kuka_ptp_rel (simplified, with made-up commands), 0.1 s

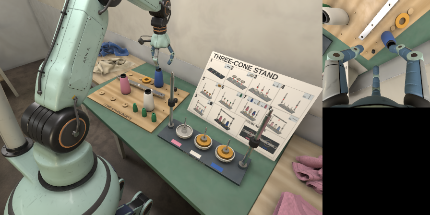R joints -6 25 81 -1 64 -6, 535 53 963, 0 0 -100, 98 22 0, 68, tips 0 -42 146, 36 21 147, -37 21 147. Torso joints 210. Base. Camera -157 -409 1397, 62 42 -66, 55 -84 -1

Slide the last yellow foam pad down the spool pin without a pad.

PTP_REL {A1 -2.09, A2 1.76, A3 -2.19, A4 -0.53, A5 0.46, A6 4.44}
GRIP(68.6)
